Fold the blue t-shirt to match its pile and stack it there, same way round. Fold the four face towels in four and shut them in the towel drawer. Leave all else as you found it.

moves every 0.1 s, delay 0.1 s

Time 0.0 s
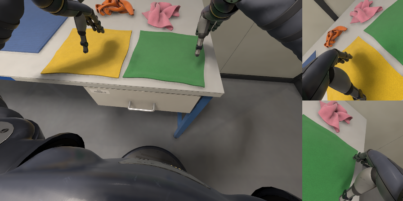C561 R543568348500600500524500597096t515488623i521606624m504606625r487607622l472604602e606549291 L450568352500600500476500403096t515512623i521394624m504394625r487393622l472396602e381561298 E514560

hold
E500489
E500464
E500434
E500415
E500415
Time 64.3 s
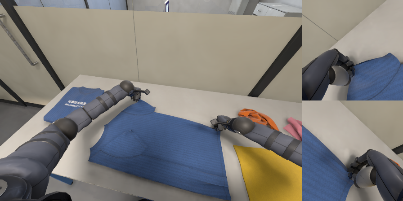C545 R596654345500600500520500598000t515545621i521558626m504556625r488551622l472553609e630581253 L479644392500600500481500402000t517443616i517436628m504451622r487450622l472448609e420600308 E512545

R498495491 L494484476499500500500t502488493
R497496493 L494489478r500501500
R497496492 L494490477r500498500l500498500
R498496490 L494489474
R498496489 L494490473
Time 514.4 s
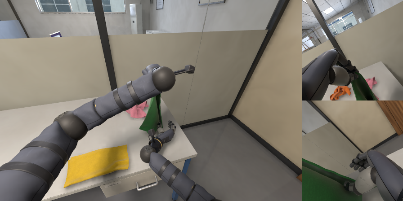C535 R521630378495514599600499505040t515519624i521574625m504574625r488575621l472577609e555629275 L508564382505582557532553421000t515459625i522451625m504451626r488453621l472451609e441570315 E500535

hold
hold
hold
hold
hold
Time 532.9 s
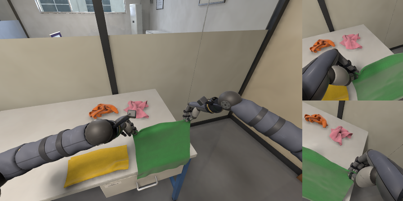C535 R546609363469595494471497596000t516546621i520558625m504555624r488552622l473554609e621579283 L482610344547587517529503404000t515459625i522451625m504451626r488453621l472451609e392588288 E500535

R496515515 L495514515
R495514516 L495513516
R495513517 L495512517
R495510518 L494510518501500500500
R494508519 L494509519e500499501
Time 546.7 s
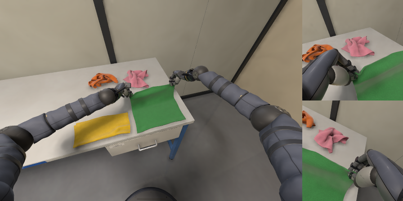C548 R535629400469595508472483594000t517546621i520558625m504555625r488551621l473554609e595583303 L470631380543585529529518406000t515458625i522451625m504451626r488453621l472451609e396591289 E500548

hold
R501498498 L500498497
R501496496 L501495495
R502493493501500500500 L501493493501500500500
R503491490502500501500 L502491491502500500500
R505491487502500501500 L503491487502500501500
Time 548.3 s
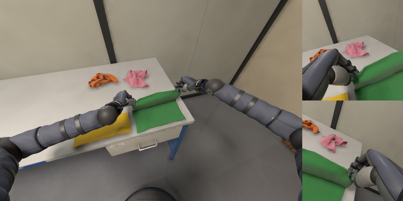C548 R541622379464591522473468591000t517546621i520558625m504555625r488551621l473554609e616584286 L477625359540582542528533410000t515458625i522451625m504451626r488453621l472451609e391595281 E500548

R505507482505500501500 L506508481505500502500
R505508482505500502500 L506508482505500502500e502509493
R506509482505500502500 L505509483505500501500e501508492
R505511483504500501500 L505510483504500501500
R505512485504500501500 L504511484504500501500
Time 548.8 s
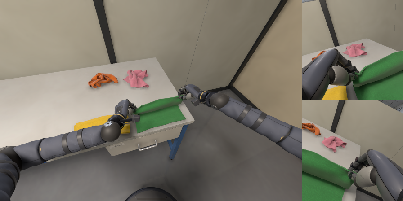C548 R544627369462587530474458587000t517546621i520558625m504555625r488551621l473554609e622588275 L480629349538579549527542413000t514458625i522451625m504451626r488453621l472451609e392601276 E500548

R503511488504500501500 L504510487504500501500
R503510490503500501500 L503509490503500501500
R502507493 L502507493502500501500
R502506495501500500500 L501505495
hold
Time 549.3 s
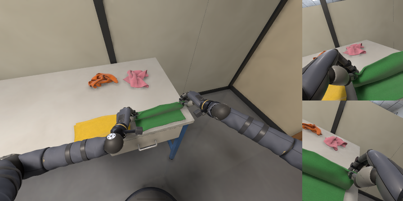C548 R545632364461585535475454585000t517546621i520558625m504555625r488551621l473554609e623593267 L481634344536576553526547415000t514458625i522451625m504451626r488453621l472451609e393606272 E500548

hold
L500500500
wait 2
R501501498501500500500 L500501498501500501500
R501503497 L500502496502500501500
R501506496502500500500 L501503494502500501500
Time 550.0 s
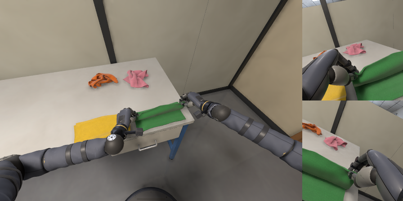C548 R546633363461585536475453584000t517546621i520558625m504555625r488551621l473554609e623594265 L482635343536576554526547416000t514458625i522451625m504451626r488453621l472451609e394606271 E500548

R501507494503501500500 L502505493502500500500
R501508492504501500500 L502507492503500501500
R501510491504501500500 L502508490504500501500
R501511491504501500500 L503508489504500501500e502505495
R502511492504500501500 L503508490504500501500
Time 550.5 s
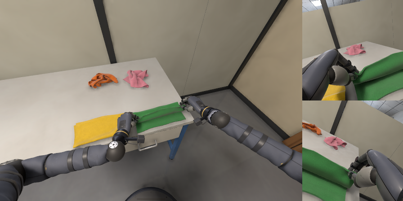C548 R546637360461583541476448582000t517546621i520558625m504555625r488551621l473554609e622600259 L482638339535574558525552418000t514458625i522451625m504451626r488453621l472451609e394609268 E500548

R503511492504500501500 L503509491504500501500t505467483
R502511491504500501500 L503511491504500501500
R502511491504500501500 L502510491504500501500
R503511492503500500500 L502510491503500501500
R503511492503500500500 L502511492503500501500
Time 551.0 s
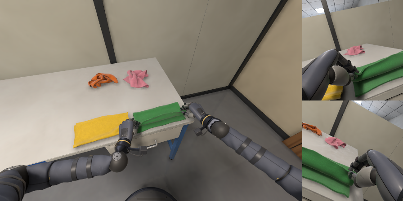C548 R547643355460579547477442578000t517546621i520558625m504555625r488551621l473554609e619607250 L484643334533570563524558422000t514458625i522451625m504451626r488453621l472451609e396612265 E500548

R502511493503501501500 L502512493503500501500
R501511495503501501500 L502511495503500501500
R501509496503500501500 L501509496503500501500
R501507498503500501500 L500507497503500501500
R501505499 L500505498
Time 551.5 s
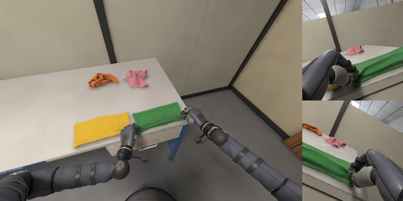C548 R549648352459576551478437575000t517546621i520558625m504555625r488551621l473554609e615613243 L485648331532567567523563426000t514458625i522452625m504451626r488453621l472451609e398616262 E500548

R500503499501500500500 L500503499
L500501500
hold
hold
R500499501499500500500t502519490i500484494r500501500 Lt504470485i497516492m500509495r500499501l500499501
R500499501498500499500t500507497i500491497m500498499r500505500l499504500 L500499501498500500500t503482492i498508496m500504497r500497501l500497501
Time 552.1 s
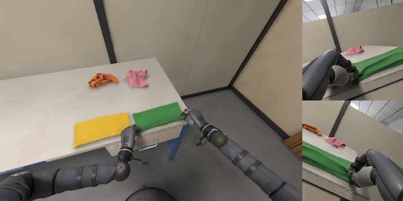C548 R549650352459574553478436573000t517546621i520558625m504555625r488551621l473554609e613615241 L485650331532566568523564427000t514458625i522452625m504451626r488453621l472451609e399616262 E500548

R500499501497500499500t499492502i500500499m500504500r500508500l499508500 L499498501497500499500t501503499i499493500m500491499r500490500l500490500
R500499501497500500500t498487503i499502500m500505500r500508500l500508500 L499498501497500499500t501502500i499496500m501495499r500494500l500495500
R499498501497500500500t498481503i500506500m500510500r500509500l500506500 L500498501498500499500t502511501i500485501m501488500r500492499l500489500
R499498501497500499500t499488502i500504501m500505501r500504500l500505500 L500498501498500499500t502507500i500493499m501495500r500495500l500495500e498497505
R500498501498500499500t500491500i500507500m500507500r500507500l500508500 L499498501497500499500t501513500i500487499m500489500r500489500l500491500
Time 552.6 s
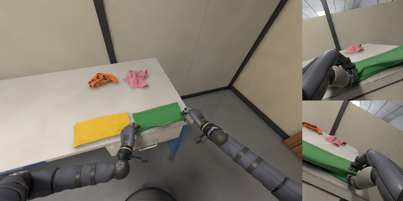C548 R549649352460577549478440577012t515534624i521561625m504561625r488561621l472562609e616612244 L485649331533569565523561424004t515462624i521443626m504443625r488445621l472442610e398616262 E500548

R500498501498500499500t500498500i500503500m500503500r500504500l500506500 L499499501t500503500i500499500m500498500r500495501l501496500
R499499500497500499500t500494500i500507500m500507500r500508500l500508500 L500499501498500500500t499509500i500492500m500491500r500490500l501491500
R500498500497500499500 L500499500497500499500i500495500m500493500r500492500l500491500
R501499498 L501499498
R501499495499500500500t500499500m500501500 L501499495498500500500t500502500r500497500
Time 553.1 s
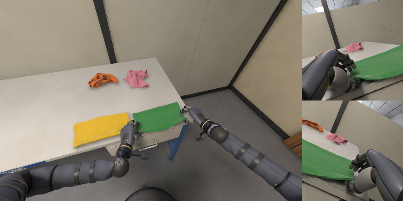C548 R549648352461580545477444580032t515523625i521570626m504571625r488571621l472573610e618609247 L485649332534571561524556421030t515476624i521431625m504431625r487431622l473429610e398614264 E500548

R502499493498500500500 L502500493498500500500
R502500493 L502500493
R502501493499500499500 L502500493499500499500
R502499493498500499500t500498500i500502500m500501500r500501500l500502500 L502499493498500499500t500502500i500498500m500498500r500498500l500498500
R501489495 L501490494498500499500
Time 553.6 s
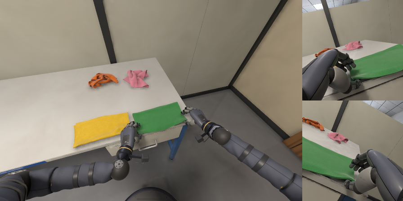C548 R550648349462582543476446581034t515522625i521571626m504572625r488572621l472574610e620607245 L486648328534573559525554420034t515478624i521429625m504429625r487428622l472426610e398615262 E500548

R501480496497500500500t500497500i500503500m500503500r500503500l500503500 L501480496497500499500t500503500i500497500m500497500r500497500l500497500
R501476497497500499500e516476510 L501476497497500500500e496494506
R501475497497499499500t500497500i500503500m500503500r500503500l501503500e515475510 L501475497497500500500t500503500i500497500m500497500r500497500l500497500e497494508
R501475498497499499500r500502500e512478508 L502476497497500499500e498495507
R501478497497500499500e510481507 L501477497498500499500
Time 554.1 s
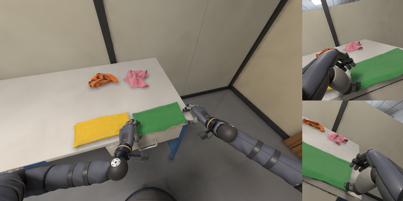C548 R550639347463584539475451583041t515519625i521575626m504575625r487575621l472577610e627598248 L487639326535575555525549417041t515481624i521425625m504425625r487425622l472423610e396613264 E500548

R500486498 L500486498
R500495499
hold
hold
R500497501499500500500 L496496501498500501500
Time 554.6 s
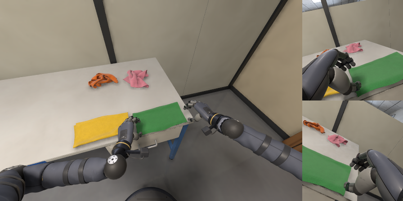C548 R551633346464586537475453585043t515518625i521576626m504576625r487577621l473579610e629592250 L487633325536576554526548416043t514482624i521424625m504424625r487423622l472421610e396612265 E500548

R500494501499499499500t500499500m500501500r500501500l500501500 L492492502497500503500t501501500i500499500m500499500r500499500l500499500
R500489503499499498500 L487489502497500505500
R499487505498498498500t500498500i500501500m500502500r500502500l500501500 L482486503496500506500t500502500i500499500m500499500r500499500l500499500
R499484507497497498500r500501500 L477481506494500508500i500499500r500499500
R499481510496496497500t500498500i500502500r500502500l500502500 L474479508493500509500t500502500i500498500m500499500r500498500l500498500
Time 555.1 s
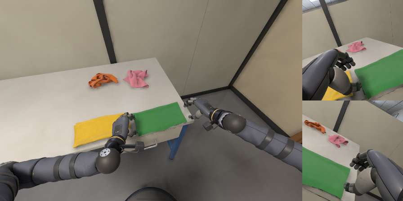C548 R550628347465588533472456585046t515516625i521577626m504577625r487578621l473580610e631588253 L480627326529582549522544413046t515484624i521423625m504423625r487422622l472420610e392608267 E500548

R497481513496495496500m500501500r500501500 L472478510493501510500m500499500e482471511
R496483516496494496500i500502500m500501500r500501500 L473479512493502510500m500498500e482468511
R495486519496493495500r500501500 L474481516493502510500t500501500i500499500
R492488522496491495500 L475483520493503510500
R486492525496489495500 L476485523493504509500
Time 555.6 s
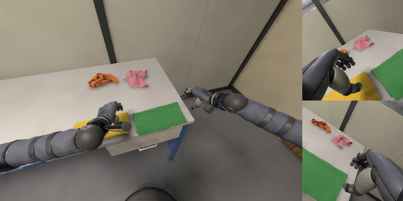C548 R549619356469592523459465584049t515515625i521579626m504579625r487579621l473581610e630580265 L465616333514592537512535407049t515485624i521421625m504421625r487421622l472419610e383592272 E500548

R481494527496488494500 L478487524493504508500
R477495527496487494500 L481490525494504506500
R474496527497487495500 L484492524496504505500
R473497527498487495500 L486493523497504504500
R473497525499488495500 L489495522497503504500
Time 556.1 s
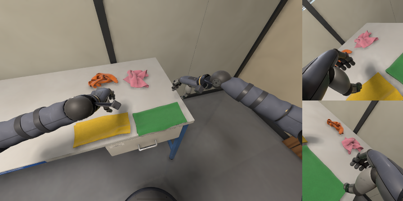C548 R537616370475596509437477574049t515515625i521579626m504579625r487580621l473581610e618579286 L454611345504597526501526403050t515485624i521421625m504420625r487421622l472419610e378581274 E500548

R476498522500490496500 L491497519497503503500
R481499518500491497500 L494498516498502502500
R486500513500493497500 L495498512499501501500e500494504
R490499509500496498500 L498499508499501500500
R495500504
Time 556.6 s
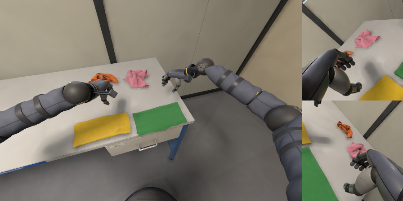C548 R526616380481598504423482562049t515515625i521579626m504579625r487580621l473581610e603579300 L449609354501598521495521402050t515485624i521421625m504420625r487421622l472419610e379577277 E500548

L500500500
R500500500500500500500
hold
R500499500
B501500501
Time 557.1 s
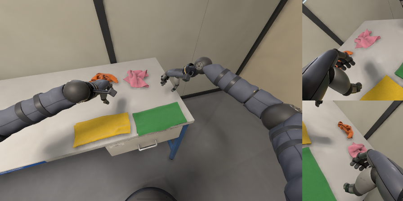C548 R525616380481598504423483561049t515515625i521579626m504579625r487580621l473581610e601579302 L449609355501598521495521402050t515485624i521421625m504420625r487421622l472419610e379577278 E500548

B508500506
B522500517
B537501528
R498504506 L498504506 B548502537
L497504505 B554502541
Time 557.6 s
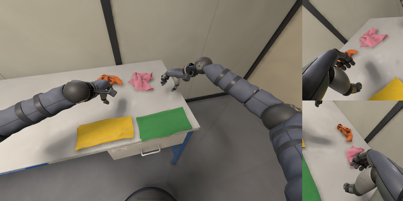C548 R525615381481598504423482561049t515515625i521579626m504579625r487580621l473581610e602579298 L449609355501598522495522402050t515485624i521421625m504420625r487421622l472419610e379577278 E500548

R498501501 B555502541
B551502538
B542501532
B529501521
B514500510
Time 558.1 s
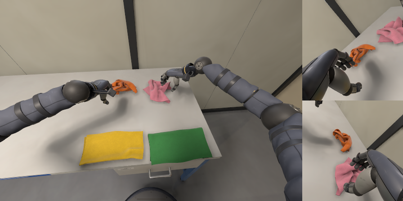C548 R525616380481598503423483561049t515515625i521579626m504579625r487580621l473581610e601578298 L449610354502598521495521402050t515485624i521421625m504420625r487421622l472419610e379577276 E500548

R502497496 L502497496
hold
hold
hold
hold
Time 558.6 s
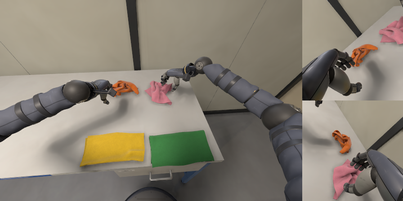C548 R525615381481598504423483561049t515515625i521579626m504579625r487580621l473581610e600579302 L449609355501598521495521402050t515485624i521421625m504420625r487421622l472419610e378577278 E500548

hold
hold
R502502500501498500500
R503506504501496499500t500498500i500501500m500501500r500501500l500501500
R504511507501494498500
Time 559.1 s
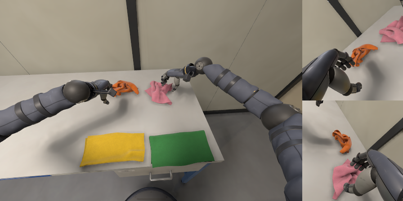C548 R526616381481598504422482560049t515515625i521579626m504579625r487580621l473581610e601579302 L449609355501598521495521402050t515485624i521421625m504420625r487421622l472419610e379577278 E500548

R505514508502493498500i500501500m500502500r500501500l500502500
R506518508502491498500i500501500r500501500
R507522509502490497500t501498500i500502500m500502500r500502500l500502500
R507524509502491497500
R505524508502493497500
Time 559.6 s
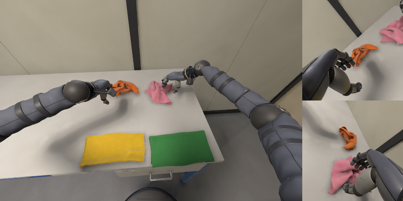C548 R529626386485599504412485546054t515512625i521581626m504581625r487582621l473584610e595582304 L449609355501598521495521402050t515485624i521421625m504420625r487421622l472419610e379577278 E500548

R503525505502495498500t500499500
R502526502501497499500
R502526501500499499500
R500526500
R500523500500500499500
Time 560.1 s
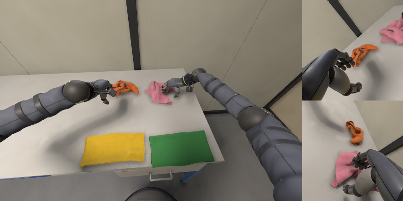C548 R531640387487599505409486540055t515511625i521582626m504582625r487582621l473585610e587587305 L449609355501598521495521402050t515485624i521421625m504420625r487421622l472419610e379577278 E500548

R500518500500500499500
R500514500
R500510500500500499500
R500504500
R500501500
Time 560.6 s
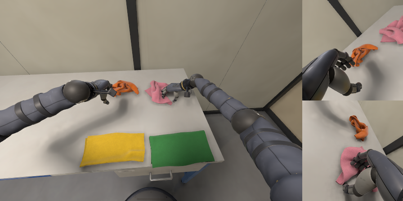C548 R531649387489599505409488539055t515511625i521582626m504582625r487582621l473585610e583590305 L449609355501598521495521402050t515485624i521421625m504420625r487421622l472419610e379577277 E500548

hold
hold
R500502500
R500504500
R500505500499500499500
R500505500
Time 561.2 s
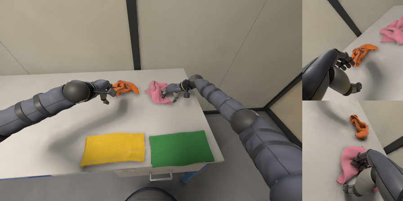C548 R531650388489599504409488540055t515511625i521582626m504582625r487583621l473585610e583590305 L449609355501598521495521402050t515485624i521421625m504420625r487421622l472419610e379577277 E500548

R500505500
R500505499t500501500r500497500l500497500
R500504499t500506500i500497500m500498500r500494500l500494500
Rt500503500m500497500r500497500l500499500
Rt500505500m501498500r500495500l500497499
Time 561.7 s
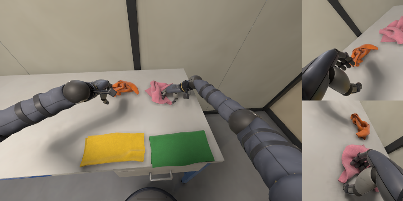C548 R531652388489599504409489539052t515514625i521581626m503581625r487580621l473580610e581591305 L449609355501598521495521402050t515485624i521421625m504420625r487421622l472419610e379577278 E500548

Rt501516497i500491499m501494499r500495500l500496499
R501503499500500500500t502528493i499484497m501491498
Rt502531490i499482496m500489498r500495500l500496500
Rt502521493i499485497m500489499r500493500l500494500
R501502500t501509497m500491499r500492500l500493500
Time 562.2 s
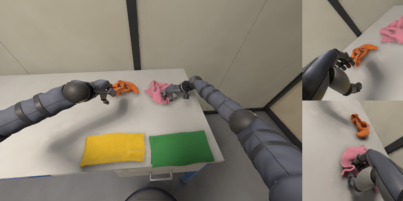C548 R530652388489599505409488539008t517544617i520564623m504571623r488573621l473575609e582591305 L449609355501598521495521402050t515485624i521421625m504420625r487421622l472419610e379577278 E500548

R501502500500501501500t500503500i500493499m500494500r500493500l500493500
Rt500502501i500494499m500495500r500494500l500493500
R502502499500500501500t500501501r500495500
R502502499500500502500t500503500i500493499m500496500r500495500l500496500
Rt500504499i500492498l500497500
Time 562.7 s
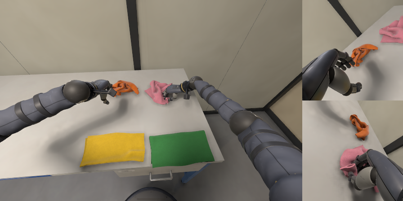C548 R531652388487599506409486540003t517544619i520562624m504563623r488563621l472565609e582592305 L449609355501598521495521402050t515485624i521421625m504420625r487421622l472419610e379577278 E500548

R501502500500500501500t500508498i500491498m500496500r500497500l500497500
Rt501511496i500489497m500495499r500497500
Rt501514494i500487496m500494499r500497500l500498500
R501501500500500500500t501516493i500485495m500493498r500496500l500497500
Rt501517492i500485495
R501502500500500501500t501518491i499484494m500493498r500497500l500498500e502498500
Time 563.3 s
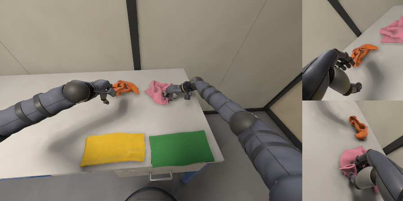C548 R531651388485599506409484539000t518545620i521561625m504560624r487559622l472560609e582592304 L449609355501598521495521402050t515485624i521421625m504420625r487421622l472419610e379577278 E500548

R501501499t501518491i499483494r500497500l500498500
Rt501519491m501493498
Ri499482493r500498500
R501501500t501520490m501493497r500498500l500498500
R501501500500500500500i498481493m500492497
hold
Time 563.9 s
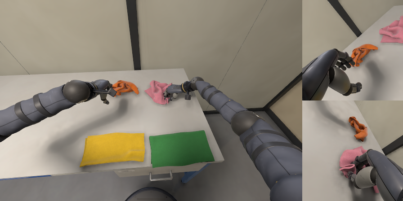C548 R531651388484599507410483539000t518545621i521561625m504558624r487555622l472556609e583592304 L449609355501598521495521402050t515485624i521421625m504420625r487421622l472419610e379577278 E500548

hold
R501501500t502521490m501492497r500498500
Ri500480493
Rt502521489l501499500
Rt502522489m501491496
Ri499479492r500498500l500498500
hold
R501500500
R500497500500501500500 L499500500500500499500
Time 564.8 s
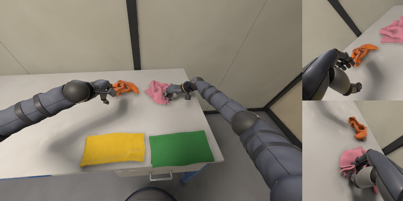C548 R531651388484598507410482539000t517545622i520560626m504557625r487552622l472553609e584592304 L449609355501598521495521402050t515485624i521421625m504420625r487421622l472419610e379577278 E500548

R499494501500502501500 L498500499499499498500m500501500
R498489501500503501500t502523488 L497500497499498497500
R497483502500503502500 L496500497499498496500t500499500m501500500r500501500l500501499
R497478502500504502500 L495500496499497495500i500501500m500501500
R496476502500506502500 L493499496499496495500i500500501m500501500
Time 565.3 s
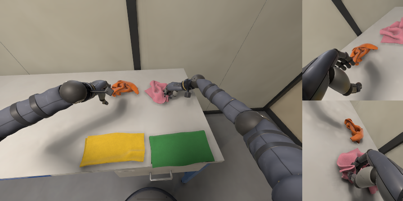C548 R530645388482598507412481543000t517545622i520560626m504557625r487551622l472553609e586591304 L448609353506598520499520402049t515485624i521421625m504421625r487421622l472420609e377577275 E500548

R494475502500506503500 L494499496499496494500t500495500i500502500
R495474502500506503500 L495500495499497494500t500499500i500501500r500501500
R494474501500506503500 L495501495499496494500i500501500m500501500
R494475500500507503500 L495500496500496493500
R493475499500507504500e512490498 L496500496500496494500
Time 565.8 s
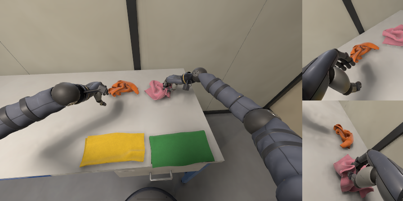C548 R526631389478597510419476553000t517545622i520560626m504557625r487551622l472553609e592587303 L445609351516597519509518402046t515483624i521422626m504422625r487422622l472420609e374576270 E500548

R494474499501507504500 L496501495499495494500
R493475499501507504500 L496501495500495494500
R493476499501508504500 L497501496500495494500
R492475499501508504500 L497501496500495494500
R492475498501508503500 L496502495500495494500
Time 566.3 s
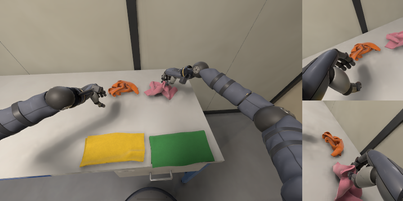C548 R522617389473595515429470564000t517545622i520560626m504557625r487551622l472553609e597582302 L444610349525595520519516403046t515484624i521422626m504423625r487422622l472420609e372575266 E500548

R491476498501508503500 L497502495501495494500
R491475499501508504500 L497502496501495494500
R492475499501508504500 L497502496501495494500
R492475499501508503500 L498503495501494494500
R491475499501508503500e500491503 L498502495501494494500
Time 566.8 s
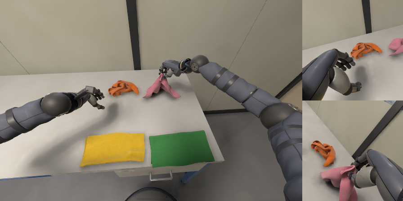C548 R518604388470593521442464573000t516545622i520560626m504557625r487551622l472553609e600578302 L442611347534591525531514406046t515484624i521422626m504423625r487422622l472420609e370574261 E500548

R490476498502508504500e500492503 L499502495501495493500
R491476498502508503500 L499502495501494493500
R492476499501507503500 L499503495501494494500
R492475498501507503500 L499502496502494495500
R492475497502507503500 L500502496502495495500
